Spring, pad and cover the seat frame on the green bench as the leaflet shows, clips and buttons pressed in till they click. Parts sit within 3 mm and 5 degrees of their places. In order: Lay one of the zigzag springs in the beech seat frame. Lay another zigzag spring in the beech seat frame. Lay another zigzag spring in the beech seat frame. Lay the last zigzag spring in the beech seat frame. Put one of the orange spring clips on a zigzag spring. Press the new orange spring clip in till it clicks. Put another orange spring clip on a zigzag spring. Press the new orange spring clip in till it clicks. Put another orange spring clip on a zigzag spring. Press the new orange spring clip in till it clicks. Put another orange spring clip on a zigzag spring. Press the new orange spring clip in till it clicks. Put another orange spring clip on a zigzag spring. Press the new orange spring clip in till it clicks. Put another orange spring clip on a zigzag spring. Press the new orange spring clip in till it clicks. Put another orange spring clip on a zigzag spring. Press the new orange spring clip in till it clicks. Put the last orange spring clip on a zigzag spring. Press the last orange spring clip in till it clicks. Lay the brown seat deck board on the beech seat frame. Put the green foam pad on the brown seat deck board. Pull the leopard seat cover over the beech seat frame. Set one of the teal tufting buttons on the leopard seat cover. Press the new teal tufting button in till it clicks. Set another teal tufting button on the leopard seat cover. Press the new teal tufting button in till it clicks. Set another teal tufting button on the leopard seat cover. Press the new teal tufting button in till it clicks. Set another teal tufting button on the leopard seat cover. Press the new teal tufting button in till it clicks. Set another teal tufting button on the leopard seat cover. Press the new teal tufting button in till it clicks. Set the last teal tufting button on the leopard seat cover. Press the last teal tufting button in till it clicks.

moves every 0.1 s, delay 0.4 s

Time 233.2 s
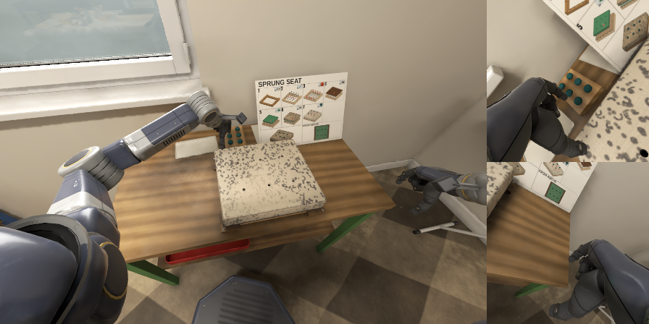C549 R619610313499600500515500599054t515500624i515594625m506544575r490541566l479539559e623581212 L486619384500600500477500403055t515501625i515406625m506456574r490460566l479461559e415582315 E511550

L487499491 B507498492
L489499492500499500500 B506498493
L491500494500499500500 B505498494
L493500496 B503499496
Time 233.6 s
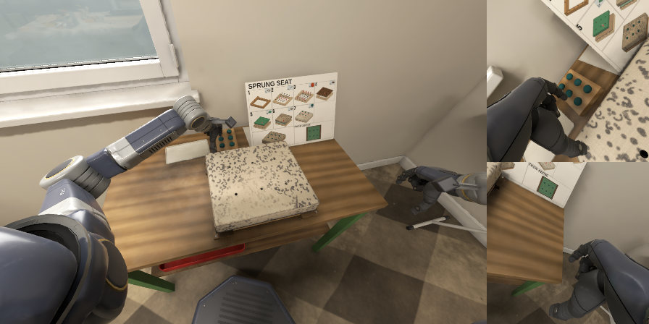C549 R619610313499600500515500599054t515500624i515594625m506544575r490541566l479539559e623581212 L478619379500600501481501402055t515501625i515406625m506456574r490460566l479461559e408584310 E511550

L497499497 B502500498
L498499498
hold
hold
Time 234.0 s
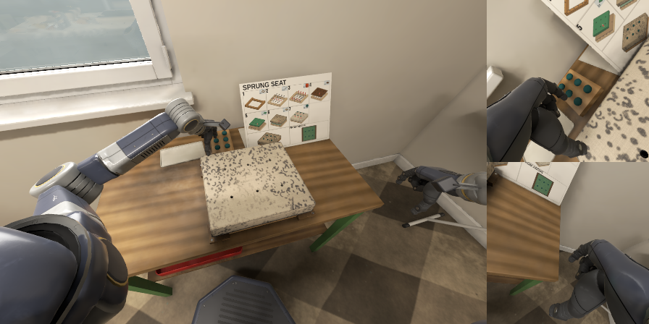C549 R619610313499600500515500599054t515500624i515594625m506544575r490541566l479539559e623581212 L473619376500600501483501401055t515501625i515406625m506456574r490460566l479461559e404585306 E511550

hold
hold
Lt500501500i500498500
Lt500505500i500494500
Lt500509499i500492499
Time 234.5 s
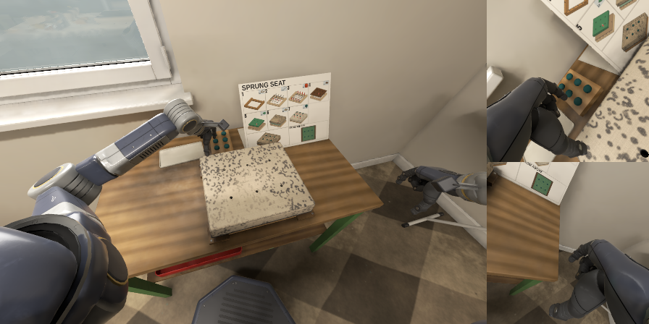C549 R619610313499600500515500599054t515500624i515594625m506544575r490541566l479539559e623581212 L472619376500600501483501402055t515501625i515406625m506456574r490460566l479461559e404585306 E511550

Lt500509498i500492498
hold
Lt500503499i500497499
hold
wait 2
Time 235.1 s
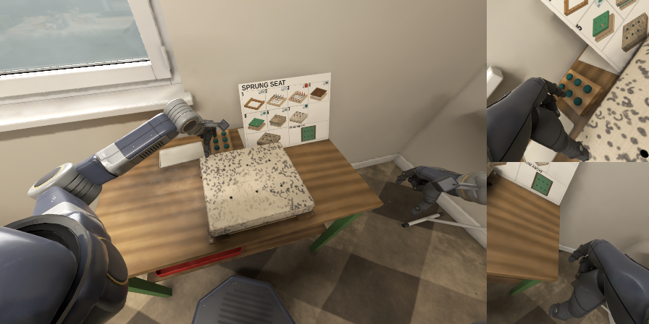C549 R619610313499600500515500599054t515500624i515594625m506544575r490541566l479539559e623581212 L472619376500600501483501402067t515509624i515398625m506456574r490460566l479461559e404585306 E511550

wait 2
L505502510501504500500t500490502i500511502
L512506522502509500500t500484501i500518497
L515510527503511499500t500485498i500516495
L515513528503510499500t500489494i500513486
L513517525502507500500t501489487i501512486e516501512
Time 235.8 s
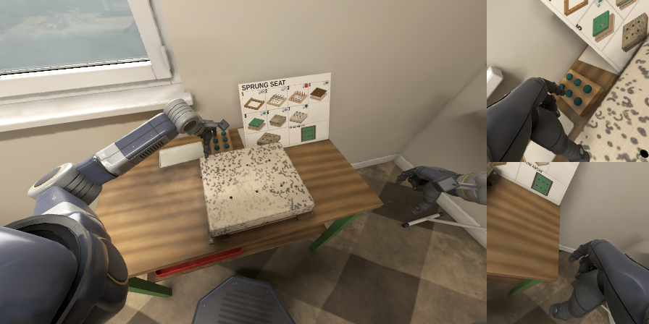C549 R619610313499600500515500599054t515500624i515594625m506544575r490541566l479539559e623581212 L473619377500600501482501402071t515512623i515395624m506456574r490460566l479461559e404585306 E511550

L511520520501504500500t501490485i501511490e515502510
L509522516501502499500t501489488i501509496e515507507
L508523514t501490494i501503499e515508506
L506520511t499500500i500502499e513506505
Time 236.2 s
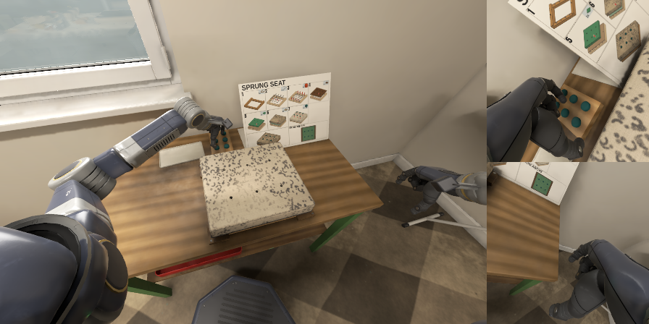C549 R619610313499600500515500599054t515500624i515594625m506544575r490541566l479539559e623581212 L479624389501600504467504406041t515493620i515418614m506456574r490460566l479461559e410586310 E511550

L504514508t500499500i501505499m500500499r500500499l500500499
L502507504t500498499i500502500m500500501r500499500l500500501
Lt501496499l500500501
Lt500500499i500500501m500500501r500500501
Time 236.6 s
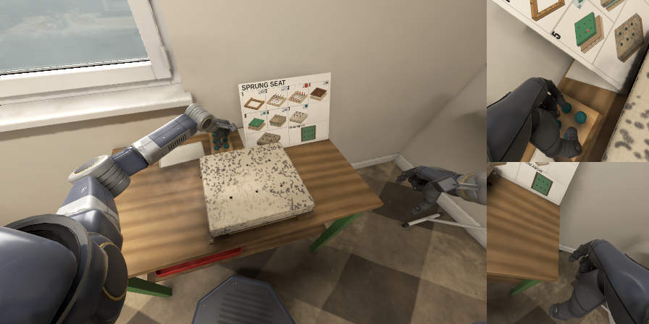C549 R619610313499600500515500599054t515500624i515594625m506544575r490541566l479539559e623581212 L484634396502600504465504407022t517479607i517428608m506456574r490460566l479461559e417588314 E511550

Lt500498499i500504499m500500498r500500499l500500499
Lt500499500i500501500m500500499r500501500
Lt500495500i500503499m500500498r500500498l500500498
L499500499t500499501i499497501m500500501r500500501l500500501
L498500499l500500501
